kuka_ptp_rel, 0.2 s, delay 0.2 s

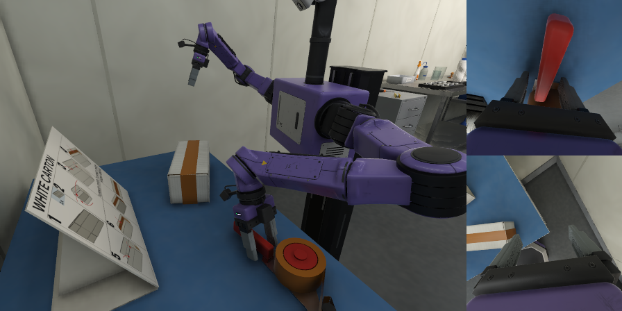R joints 122 80 98 112 -30 -138 -89, 436 -379 322, 34 -3 -94, -9 -100 0, 94. L joints 104 79 63 131 -59 -122 -151, 347 352 23, -15 32 -94, -91 -42 0, 60. Torso joints 645. Base. Camera 531 757 473, -23 -88 -42, -97 24 1

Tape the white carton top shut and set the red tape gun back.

R: PTP_REL {A1 -0.03, A2 -0.05, A3 -0.01, A4 -0.05, A5 -0.04, A6 0.03, A7 -0.03}
R: GRIP(94.0)
L: PTP_REL {A1 6.30, A2 -1.68, A3 0.94, A4 -0.66, A5 10.94, A6 -7.18, A7 4.88}
